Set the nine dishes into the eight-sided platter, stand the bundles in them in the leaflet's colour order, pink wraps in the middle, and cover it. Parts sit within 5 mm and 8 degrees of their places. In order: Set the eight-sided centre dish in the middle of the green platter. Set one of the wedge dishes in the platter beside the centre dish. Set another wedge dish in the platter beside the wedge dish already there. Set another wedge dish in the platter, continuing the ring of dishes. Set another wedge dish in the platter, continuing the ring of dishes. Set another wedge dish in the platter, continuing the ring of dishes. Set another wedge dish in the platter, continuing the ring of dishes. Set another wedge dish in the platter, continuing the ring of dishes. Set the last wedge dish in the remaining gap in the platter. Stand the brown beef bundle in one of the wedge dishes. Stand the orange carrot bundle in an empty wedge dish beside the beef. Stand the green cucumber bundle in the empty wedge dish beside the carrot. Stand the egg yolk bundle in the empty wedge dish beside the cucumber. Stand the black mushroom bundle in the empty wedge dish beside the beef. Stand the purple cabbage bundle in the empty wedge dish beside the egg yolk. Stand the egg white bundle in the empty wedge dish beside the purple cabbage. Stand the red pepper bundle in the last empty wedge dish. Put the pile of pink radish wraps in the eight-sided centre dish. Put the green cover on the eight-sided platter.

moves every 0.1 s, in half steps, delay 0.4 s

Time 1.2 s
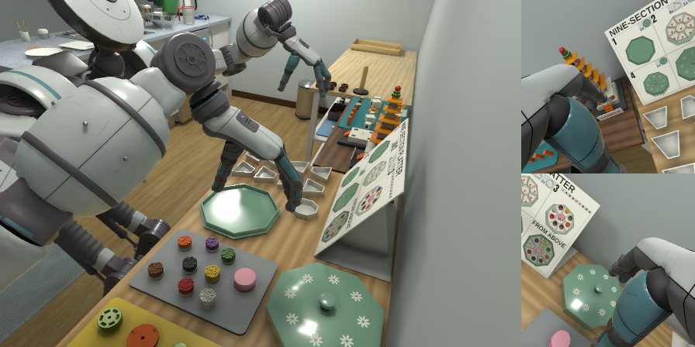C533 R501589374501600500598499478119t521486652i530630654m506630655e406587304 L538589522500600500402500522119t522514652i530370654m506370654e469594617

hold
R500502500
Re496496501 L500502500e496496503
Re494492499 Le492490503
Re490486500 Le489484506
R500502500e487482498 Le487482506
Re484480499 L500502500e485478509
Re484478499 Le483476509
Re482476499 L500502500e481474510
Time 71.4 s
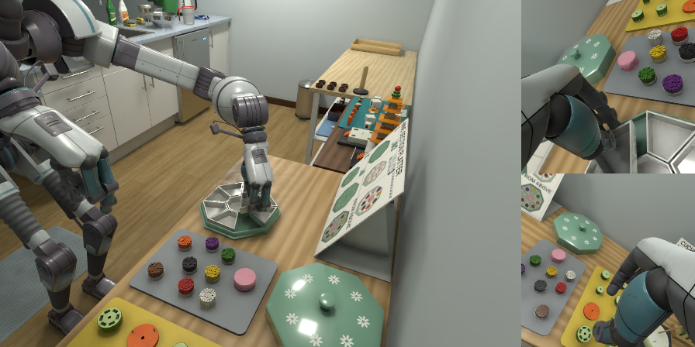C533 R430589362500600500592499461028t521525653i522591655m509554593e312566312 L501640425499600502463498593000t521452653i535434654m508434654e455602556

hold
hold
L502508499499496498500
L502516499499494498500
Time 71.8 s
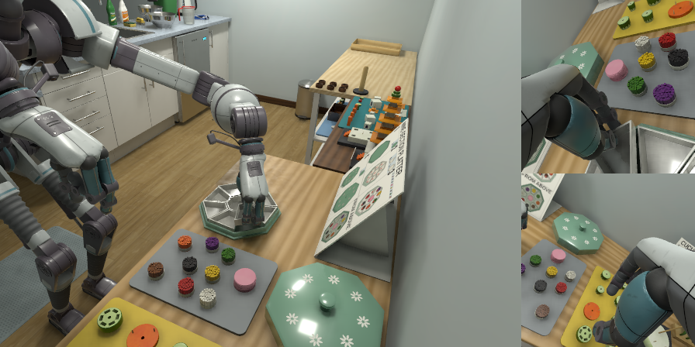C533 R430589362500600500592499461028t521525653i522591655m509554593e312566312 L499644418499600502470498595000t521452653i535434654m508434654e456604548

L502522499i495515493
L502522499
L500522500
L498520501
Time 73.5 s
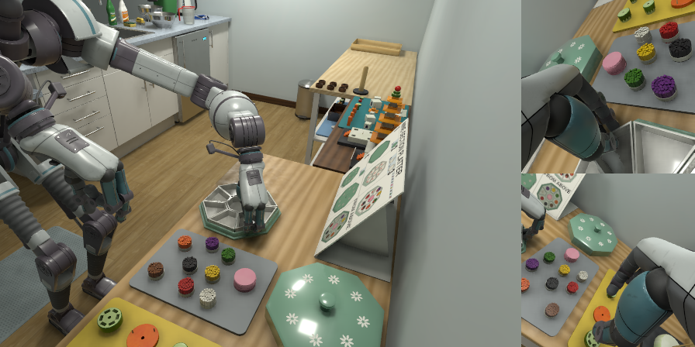C533 R434600367500600499597500475028t521525653i522591655m509554593e313570312 L500650418500600501467499594001t521455653i532433655m508434653e454607548

R529592532501472497500 L500446534498492501500t501504500i501495500m501494500
R517580522501480497500 L501452570500484500500t501506500i501494500m501495500
R509560512 L502462602500478500500t500509500i501490500m501492499e486478593
R502544506 L501468617500474500500t500511500i500489500m500490500e476476607
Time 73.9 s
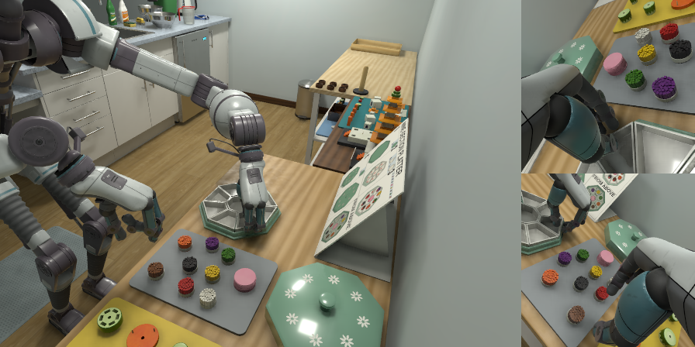C533 R444626376501600500600499504028t521525653i522591655m509554593e319582315 L500646418500600501467499594011t521458653i532427654m508426655e455605549

R500524500 L501472623501474502500t500511500i500489500m500489500e469476610
L501474621501474502500t500511500i500489500m500489500e463474608
L501476623500474500500t500511500i500489500m500489500e458470605
L501476623500472500500t500509500i500491500m500491500e455466602
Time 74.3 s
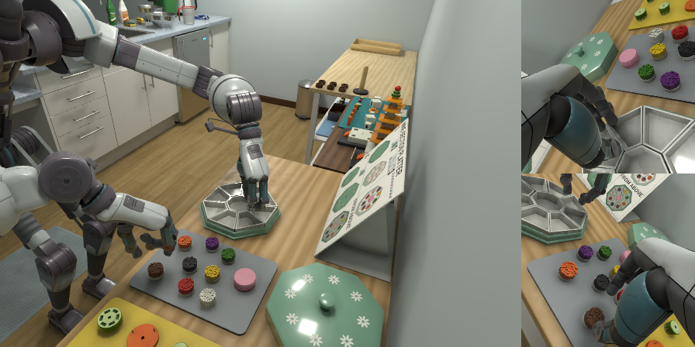C533 R446639379501600500599499513028t521525653i522591655m509554593e321587316 L500638434501600501455500589025t521465653i533420654m509419654e454602561

R501500502 L501474623501472502500e452460599
L501476623501474502500e448456594
L503474623501474502500e445450591
L502476619501474502500e442448586
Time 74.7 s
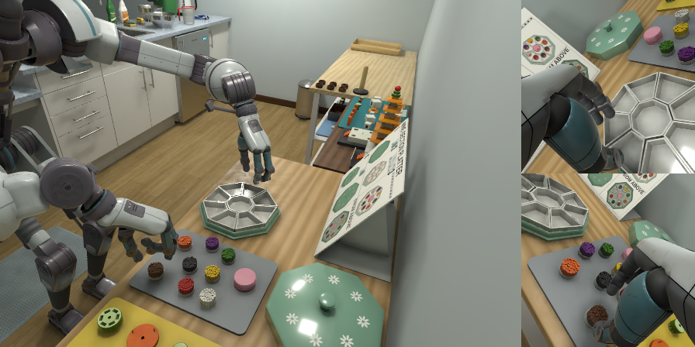C533 R446641379502600500599498512028t521525653i522591655m509554593e320588316 L500632461501600500439500579052t521478653i533406654m509405654e446597585

L502478608500476500500e443450575
L500484592500480500500e450454559
L500502562501486502500
L502516533503492501500
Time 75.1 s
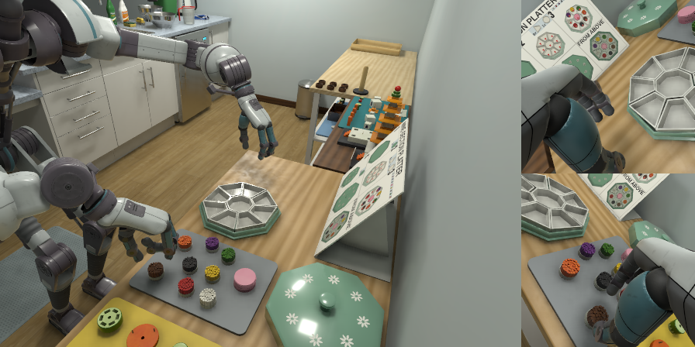C533 R446642379502600500599498512028t521525653i522591655m509554593e320588316 L500627487500600500424500565059t521482653i533403654m509402654e434587606

L502516512
hold
hold
hold
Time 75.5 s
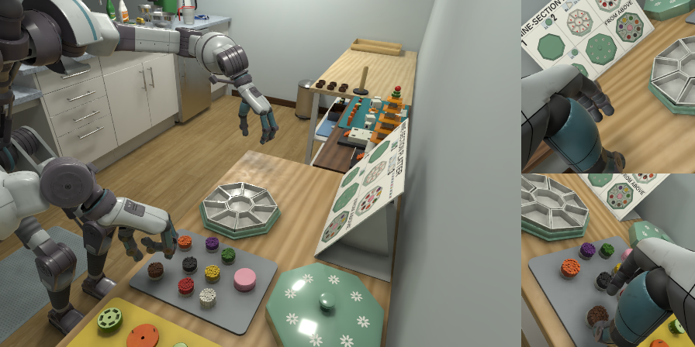C533 R446641379502600500599498512028t521525653i522591655m509554593e320588316 L500625504500600499416500555059t521482653i533402654m509402654e424578619

R499516498
R499532496t500501500i500499500
R499540496t500505500i501496500
R499534498
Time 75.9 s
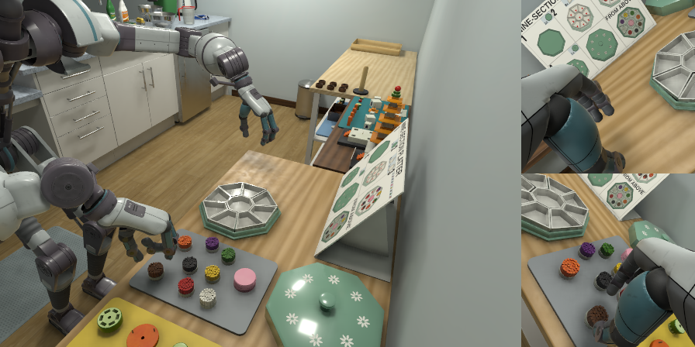C533 R446641379502600500599498512028t521525653i522591655m509554593e320588316 L501627505500600500416500554059t521482653i533402654m509402654e423578620

R499520498t500504500i500496500
Rt500503500i500496500
Rt500503500i500496500
Rt500503500i501496500
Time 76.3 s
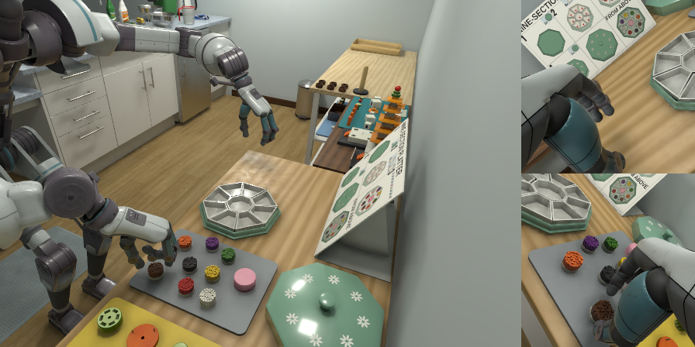C533 R446648379502600500599498512024t521527653i522589655m509554593e320590317 L501627505500600500416500554059t521482653i533402654m509402654e423578620

Rt500504500i501496500
Rt500501500i500498500m500500499
Rt500503499i500496499m500500496
hold
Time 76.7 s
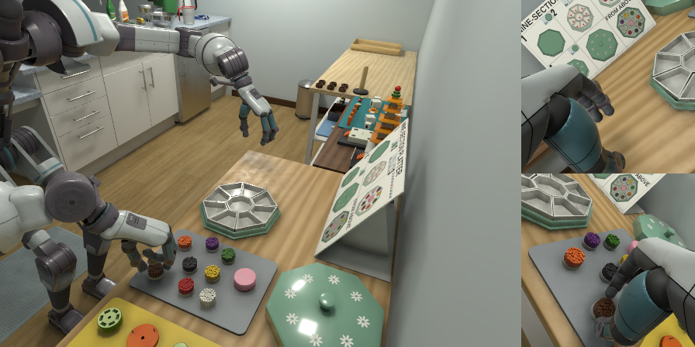C533 R446649378502600500599498512018t522531653i523585655m509554593e319591317 L501627505500600500416500554059t521482653i533402654m509402654e423578620

R500498500t500505499i500495499m500500496
R500478500m500500496
R504456505m500500496
R514444527m500500496
R527444554m500500497
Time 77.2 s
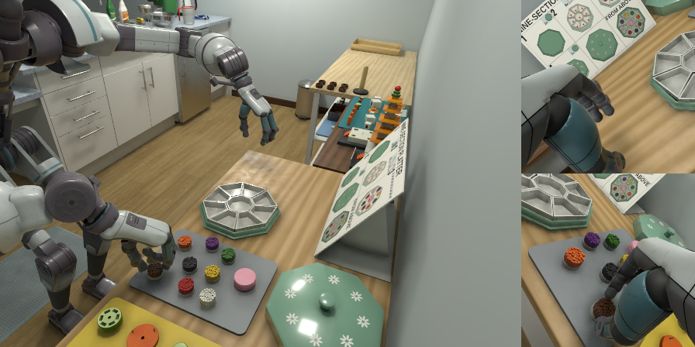C533 R446649378502600500599498512017t522531653i523583654m509554589e319591317 L501627505500600500416500554059t521482653i533402654m509402654e423578620

R542464584e586512519
R553486606
R559498617
R558500619
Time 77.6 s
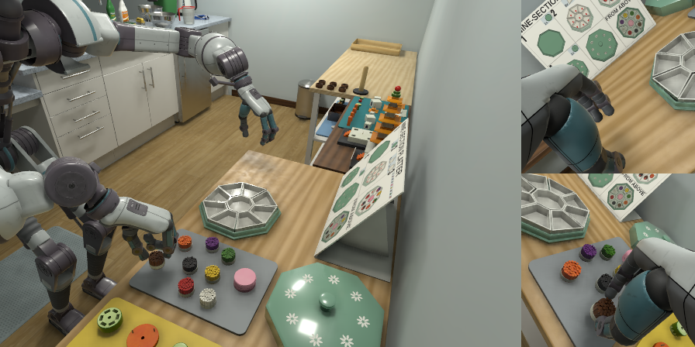C533 R448640382502600500599498512017t521532653i523583655m509554585e322589317 L500626505500600501416500554059t521482653i533402654m509402654e423578620

R558500619
R557500618
R552500609
R546504594
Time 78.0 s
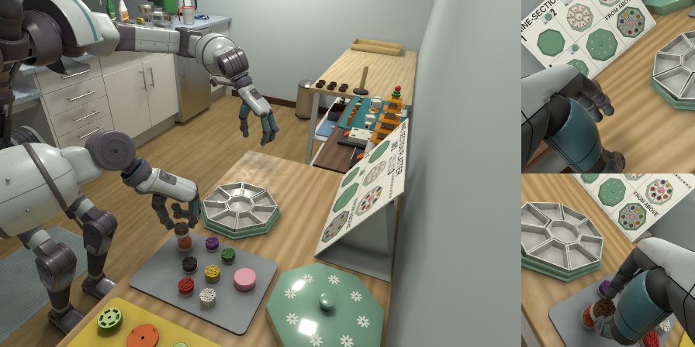C533 R459637405501600500599499512017t521532653i523583655m509554584e343594323 L501627505500600501416500554059t521482653i533402654m509402654e423578620

R531512565
R516520537
R505516513
R501506502
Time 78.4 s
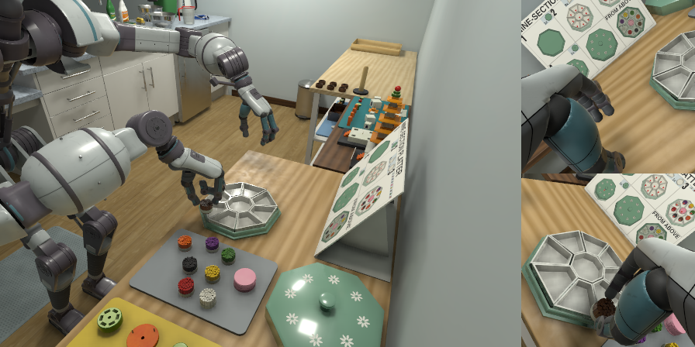C533 R471637429501600500599499512017t521532653i523583655m509554583e366601337 L501627505500600501416500554059t521482653i533402654m509402654e423578620

hold
hold
R498512501
R498526501
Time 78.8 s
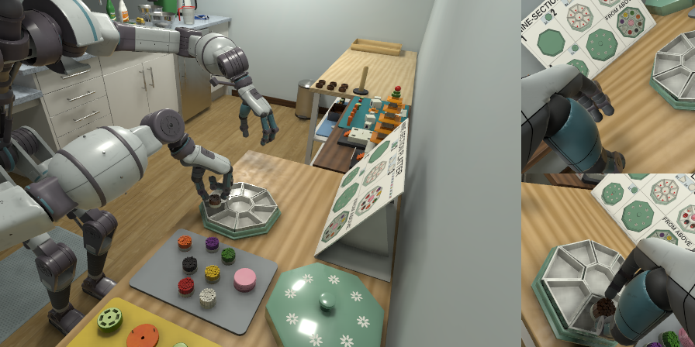C533 R474640436501600500599499512017t521532653i523583655m509554583e374603344 L501627505500600501416500554059t521482653i533402654m509402654e423578620

R497532499
R499526498
R500516500
hold
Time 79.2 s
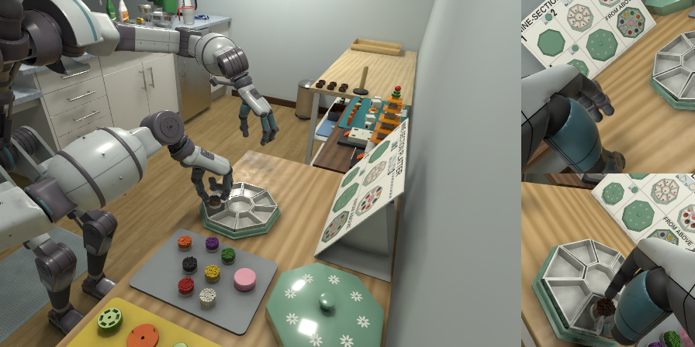C533 R474642436501600500599499512017t521532653i523583655m509554583e374604344 L501627505500600500416500554059t521482653i533402654m509402654e423578620

hold
hold
R500502500t500502500i500498500
Rt499500500i500499500
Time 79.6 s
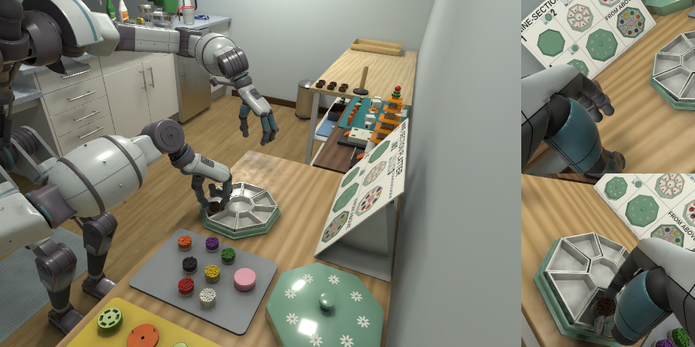C533 R474647436502600500599498512017t521532653i523583655m509554583e372606344 L501627505500600500416500554059t521482653i533402654m509402654e423578620

R500502500t500499500i500501500
hold
Rt501499500i500501500
R500496500i500501500
R499478498t500499500i500501500
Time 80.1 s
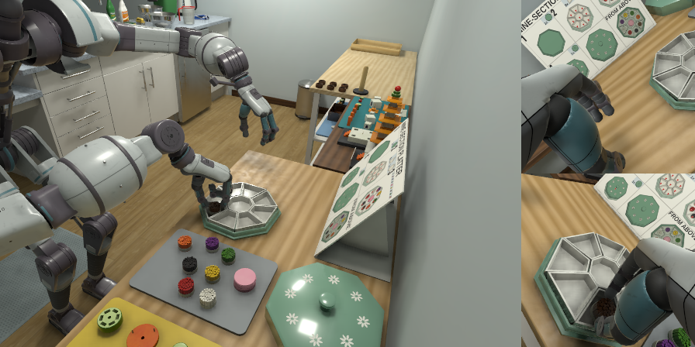C533 R474647436502600500599498512018t521531653i523584655m509554583e372606344 L501627505500600500416500554059t521482653i533402654m509402654e423578620

R496460489m500500502
R482462458t499496500i499505500m500500506
R466476421t500495500i499505500m500500503
R454486395m500500503
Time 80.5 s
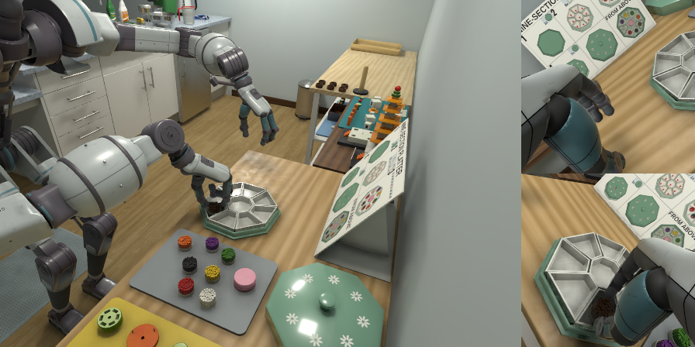C533 R474646436502600500599498512019t522530653i523585655m509554583e372606344 L501627505500600500416500554059t521482653i533402654m509402654e423578620

R450492389m500500503
R453496398t500499500i500501500
R463500413m500500503
R476512443m500500503
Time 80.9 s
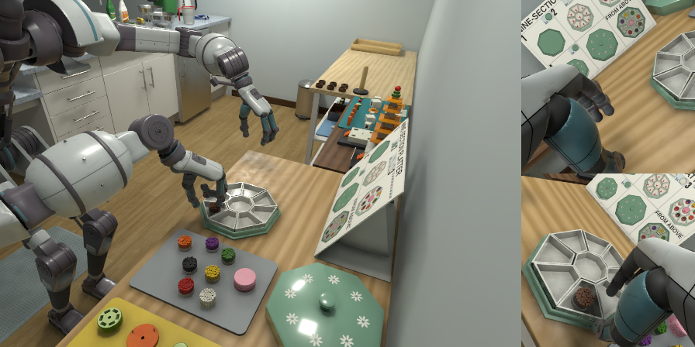C533 R468639421502600500599498512026t521526653i522590655m509554588e361600334 L501627505500600500416500554059t521482653i533402654m509402654e423578620

R487520471
R496516489
hold
R500502500
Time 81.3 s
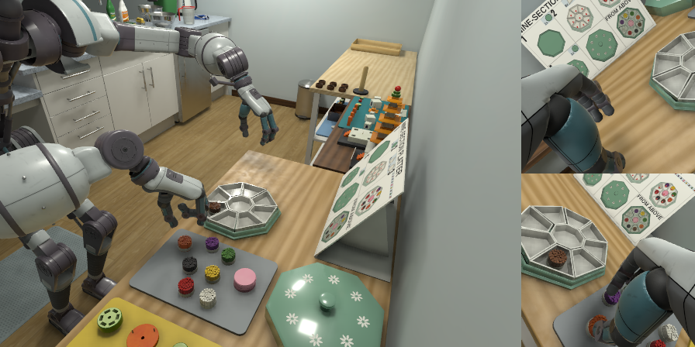C533 R459640403502600500599498512027t521525653i522591655m509554592e344596324 L501626505500600500416500554059t521482653i533402654m509402654e423578620

hold
R500500500
hold
hold
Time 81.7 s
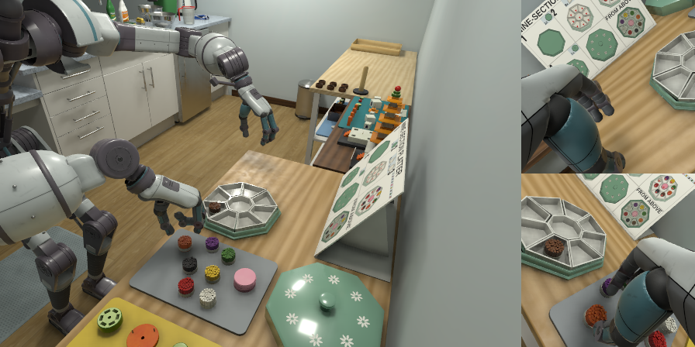C533 R459642402502600500599498512027t521525653i522591655m509554593e343596324 L501627505500600500416500554059t521482653i533402654m509402654e423578620

hold
R502498499
hold
R500500500
hold
R498508501
R498524501
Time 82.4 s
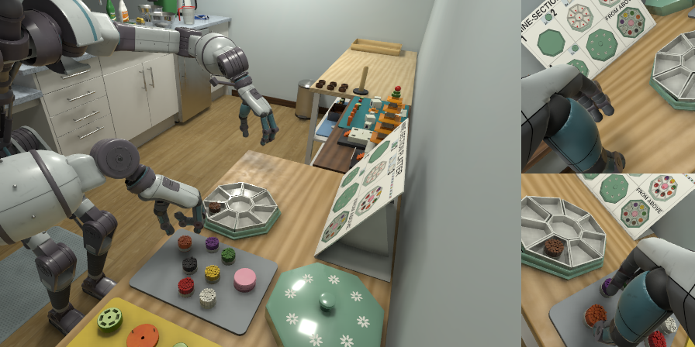C533 R459642401502600500599498512027t521525653i522591655m509554593e343596324 L501627505500600500416500554059t521482653i533402654m509402654e423578620

R498536501t500503500i501495500
R498538501t500505500i501494500
R498528501i501494500
R500514500t500504500i500494500
Rt500503500i500494500
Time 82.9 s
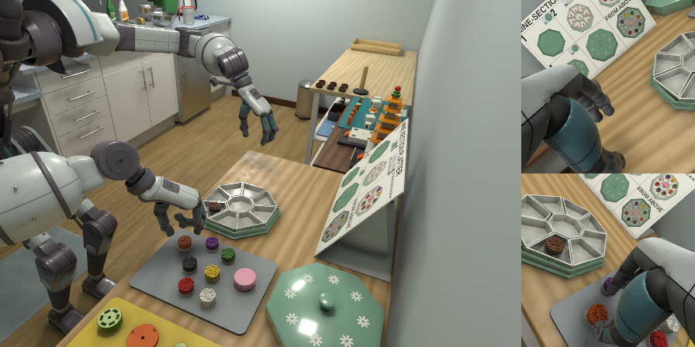C533 R459645402502600500599498512027t521525653i522591655m509554593e342598324 L501627505500600500416500554059t521482653i533402654m509402654e423578620

Rt500504500i501494500
Rt500501500i500497499
R500500500t500504499i500495498m500500497
Rm500499496
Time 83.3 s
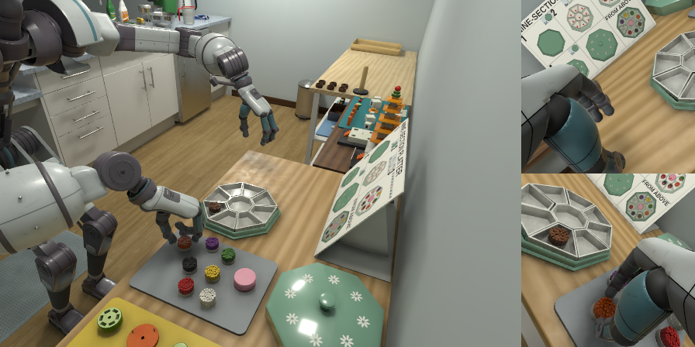C533 R459650402502600500599498512019t522530653i523584655m509554593e342599325 L501627505500600500416500554059t521482653i533402654m509402654e423578620

Rt500507499i501494499
Rm500500496
R500488500m500500496
R500466500
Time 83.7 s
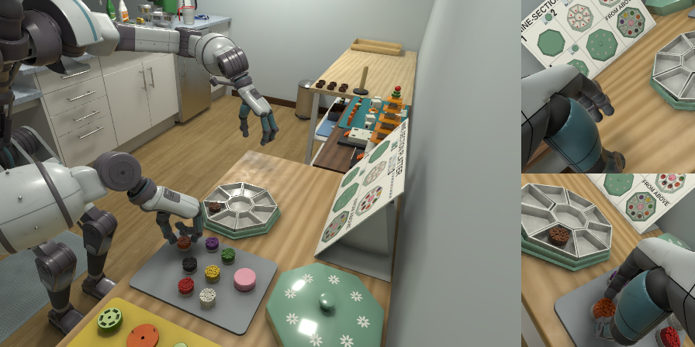C533 R458650402502600500599498512018t521530653i523582655m509554591e342599325 L501627505500600500416500554059t521482653i533402654m509402654e423578620

R512448510t501505499m500500497
R530440527
R553452551
R578474571m500501499
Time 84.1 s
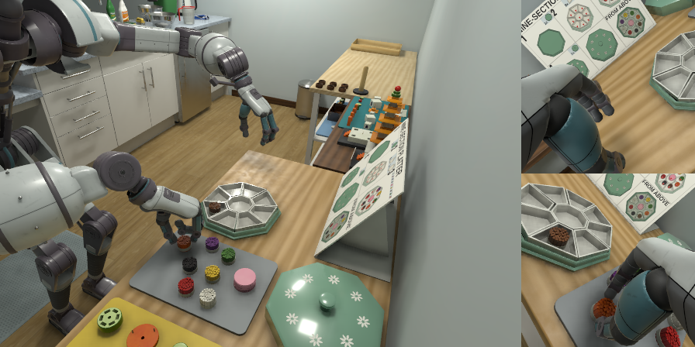C533 R458649402502600500599498512017t521531653i523582655m509554587e342599325 L501627505500600500416500554059t521482653i533402654m509402654e423578620

R588496580
R582504576
R562510558
R537518537
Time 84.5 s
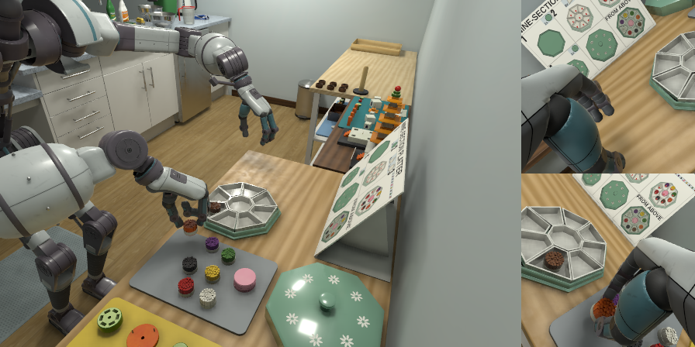C533 R464638407502600500599498512017t522531653i523582655m509554584e351597327 L500626505500600501416500554059t521482653i533402654m509402654e423578620

R517520517
R506514504
hold
hold
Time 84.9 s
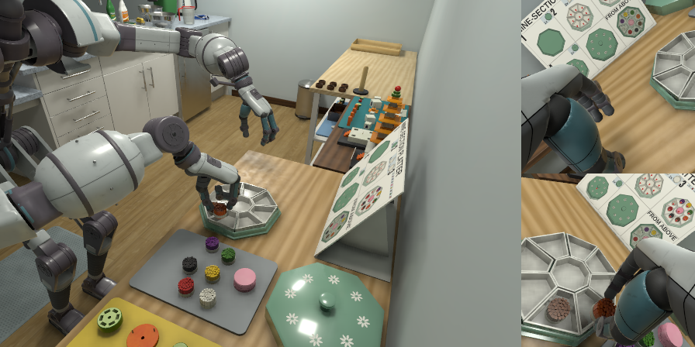C533 R481638423501600500599499513017t522531653i523582655m509555583e371599339 L501627505500600501416500554059t521482653i533402654m509402654e423578620

hold
R500500500500498500500
R500502500
R499512498500500500500
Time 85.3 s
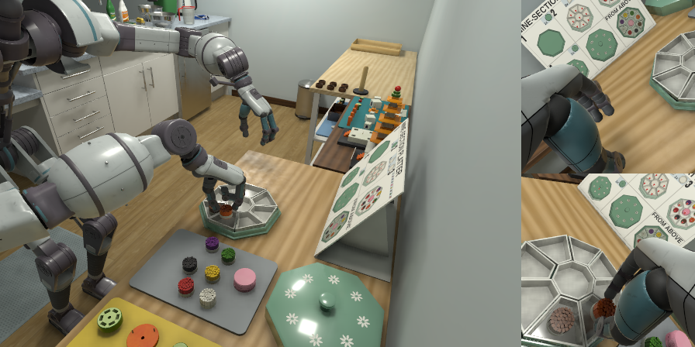C533 R483641425501600500599499512017t522531653i523582655m509555583e373601342 L501627505500600501416500554059t521482653i533402654m509402654e423578620

R499522498
R502528499
R502526499
R500518500
R498506501
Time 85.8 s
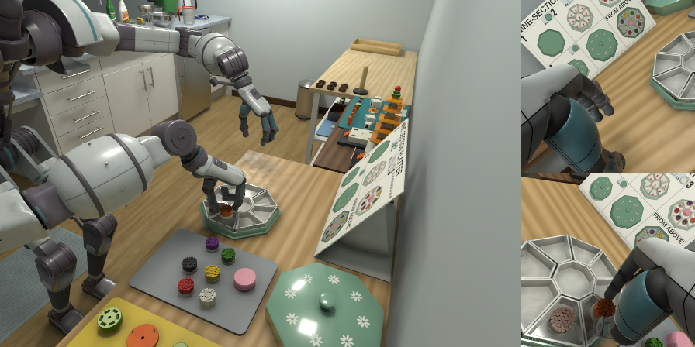C533 R483642425502600500599498513017t522531653i523582655m509555583e373601342 L501627505500600500416500554059t521482653i533402654m509402654e423578620

hold
hold
Rt500504499i500496499
R500502500t500501500i500499500
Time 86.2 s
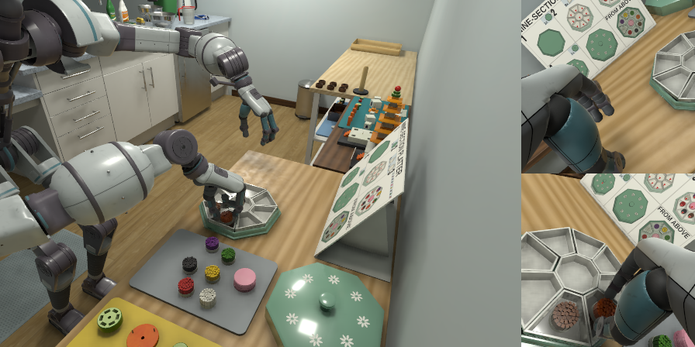C533 R484647425501600500599499513017t522530653i523582655m509555583e372603342 L501627505500600500416500554059t521482653i533402654m509402654e423578620

Rt500499500i500501500
hold
Rt500499500i500501500
R502496499i500501500
R502478499t500497500i499503500
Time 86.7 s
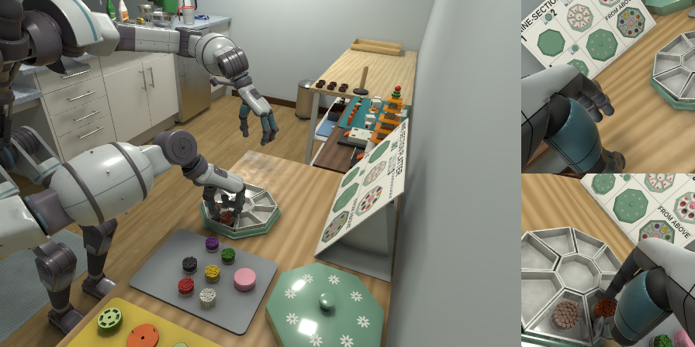C533 R483647425502600500599498513018t521530653i523582655m509555583e372603342 L501627505500600500416500554059t521482653i533402654m509402654e423578620

R502462493t501499500i500502500
R505464462t500496500i499506500m500500502
R511476426t500496500i499506500m500500506
R513486397t499498500m500500507
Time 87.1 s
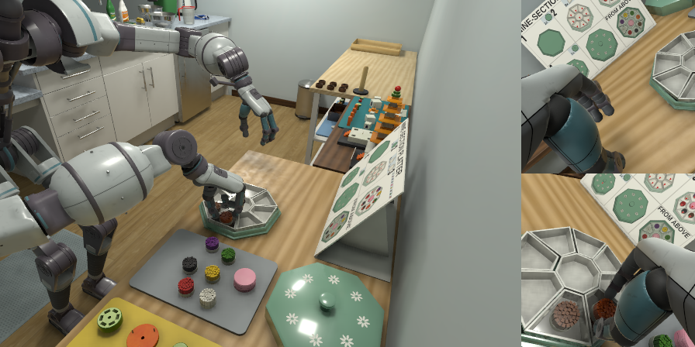C533 R484645425502600500599498513021t521528653i523584655m509555583e372603342 L501627505500600500416500554059t521482653i533402654m509402654e423578620

R514492388m500500506
R513498397
R511500417m500500502
R507512446
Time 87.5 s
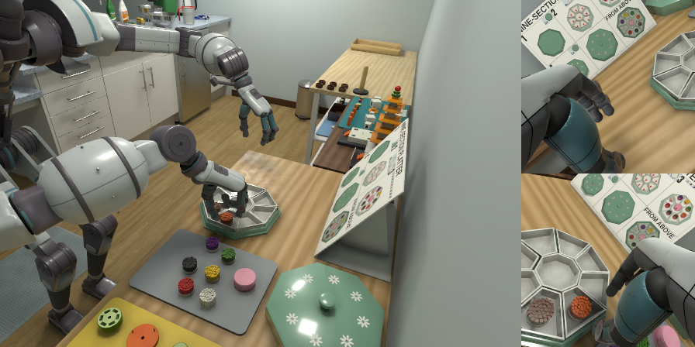C533 R485640414502600500599498513027t521524653i522590655m509554587e370599338 L501627505500600500416500554059t521482653i533402654m509402654e423578620

R505518473
R500516489
R500506496m499500501
hold
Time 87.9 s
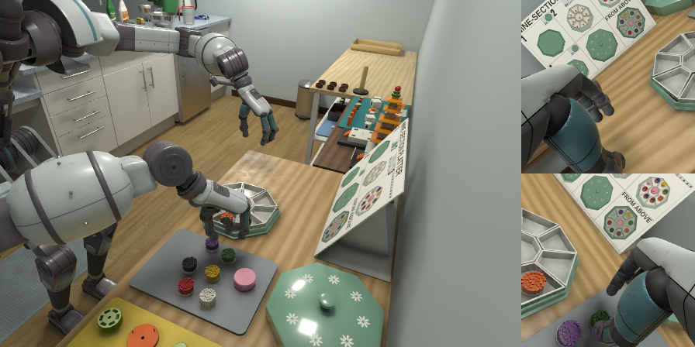C533 R488640393502600500599498513028t521525653i522591655m509554592e361595331 L501627505500600500416500554059t521482653i533402654m509402654e423578620

Rm500500501
hold
hold
hold
R499502503
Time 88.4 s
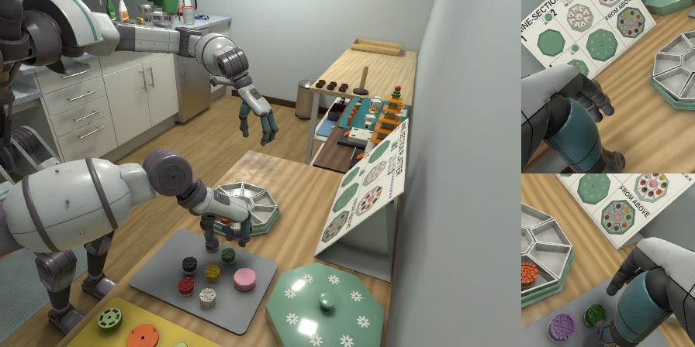C533 R488642392502600500599498513028t521525653i522591655m509554593e361595331 L501627505500600500416500554059t521482653i533402654m509402654e423578620

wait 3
R499514498
R499530498t500503500i500497500
R499538498t501506500i501493500
R502532499500502500500t500506500
R502520499t500505500i501493500
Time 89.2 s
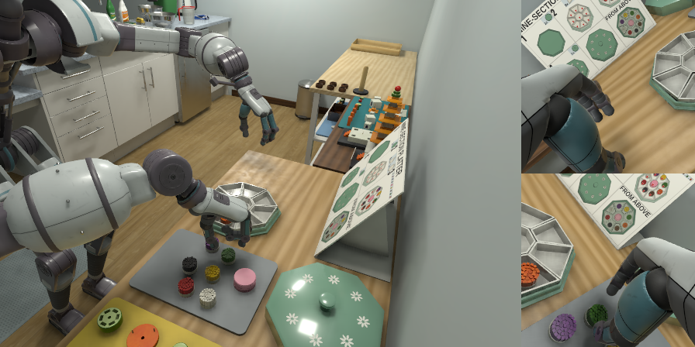C533 R488642392502600500599498513028t521525653i522591655m509554593e361596331 L501627505500600500416500554059t521482653i533402654m509402654e423578620

Rt500504500i501494500
Rt500501500i500498500
Rt500504499i500496499m500500498
Rt500505499i500495499m500499496
